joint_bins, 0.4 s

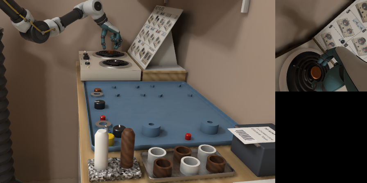R joints 41 -2 72 -15 -78 20, 639 -253 109, 0 -1 -100, 93 -36 0, 50, tips 15 14 124, 24 79 126, 6 80 126, -10 40 66, -22 39 59. Torso joints 423. Base. Camera -475 -1248 369, 77 55 -32, 60 -80 6

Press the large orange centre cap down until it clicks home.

126 128 124 128 134 130 135 128 128 128 128 128 128 128 128 128 128 128 128 128 128 128 128 128 128 128
